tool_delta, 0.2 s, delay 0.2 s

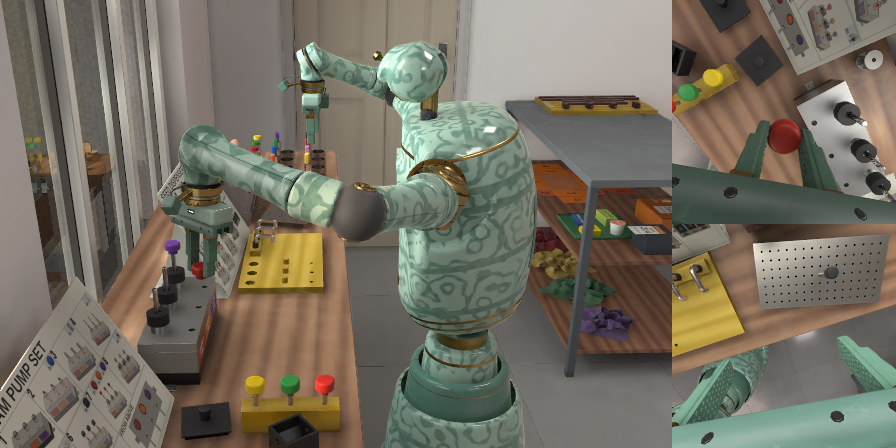R -66 554 2051, 0 100 0, 7 0 100, 110. L -240 564 1196, -7 99 -8, -76 0 65, 31. Base. Camera 807, 0 37 93, 100 0 0

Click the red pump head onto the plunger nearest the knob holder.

R500500500 L500500500500500500490 B509485509
